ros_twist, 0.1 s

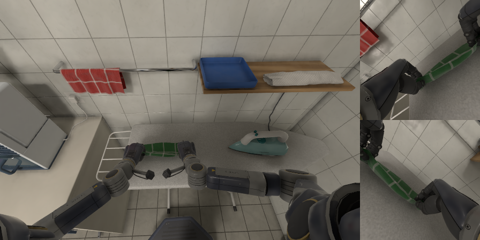R 445 -34 927, 33 5 -94, 93 14 33, 0, tips 14 42 123, 23 51 126, 3 49 125, -12 52 120, -27 48 109. L 445 156 937, 35 -4 -93, -93 13 -35, 0, tips 17 -44 123, 19 -56 126, 5 -50 124, -12 -44 120, -27 -53 109. Base. Camera 110 -5 1584, 64 -4 -77, -7 -100 0

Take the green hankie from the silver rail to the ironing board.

right_twist: {linear: {x: -0.040, y: 0.000, z: -0.032}, angular: {x: 0.00, y: 0.00, z: 0.00}}
right_gripper: {position: 0.000}
right_thumb: {thumb_x: 0.000, thumb_y: 0.000, thumb_z: 0.000}
right_index: {index_x: 0.000, index_y: 0.000, index_z: 0.000}
right_middle: {middle_x: 0.000, middle_y: 0.000, middle_z: 0.000}
right_ring: {ring_x: 0.000, ring_y: 0.000, ring_z: 0.000}
right_little: {little_x: 0.000, little_y: 0.000, little_z: 0.000}
left_twist: {linear: {x: -0.035, y: -0.005, z: -0.014}, angular: {x: -0.01, y: -0.04, z: 0.00}}
left_gripper: {position: 0.000}
left_thumb: {thumb_x: 0.000, thumb_y: 0.000, thumb_z: 0.000}
left_index: {index_x: 0.000, index_y: 0.000, index_z: 0.000}
left_middle: {middle_x: 0.000, middle_y: 0.000, middle_z: 0.000}
left_ring: {ring_x: 0.000, ring_y: 0.000, ring_z: 0.000}
left_little: {little_x: 0.000, little_y: 0.000, little_z: 0.000}
cmd_vel: {linear: {x: 0.000, y: 0.000}, angular: {z: 0.00}}
